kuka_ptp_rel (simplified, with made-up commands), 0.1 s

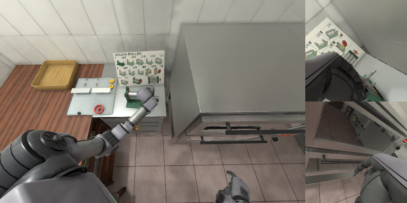R joints -15 6 125 4 -74 4, 390 -290 217, 0 0 -100, 100 0 0, 62, tips 15 -6 124, 25 99 125, 5 44 74, -11 40 66, -27 37 59. L joints 8 5 85 -14 -61 32, 525 358 145, 0 1 -100, -88 -47 0, 15, tips 20 -31 124, 22 -62 126, 5 -59 125, -12 -42 56, -28 -40 51. Torso joints 746. Base. Head 43 63. Camera 206 43 939, 33 31 -89, 68 -73 0

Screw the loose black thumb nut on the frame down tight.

R: PTP_REL {A1 -0.06, A2 -0.02, A3 0.03, A4 -0.01, A5 0.01, A6 -0.01}
R: GRIP(62.5)
L: PTP_REL {A1 -0.33, A2 1.61, A3 0.90, A4 5.60, A5 0.41, A6 -7.08}
L: GRIP(0.0)
